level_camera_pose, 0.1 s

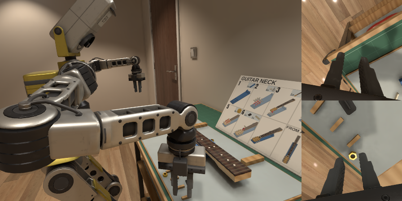R 57 348 375, -1 100 -1, 96 1 -26, 25. L -109 238 1205, 0 100 1, 88 0 -48, 25. Base. Camera 402, -2 26 97, 100 8 0
R514587344499600499596501474025 L473560551500600501588500452025 B500500500

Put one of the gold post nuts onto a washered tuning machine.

R514593342499600500596501472025
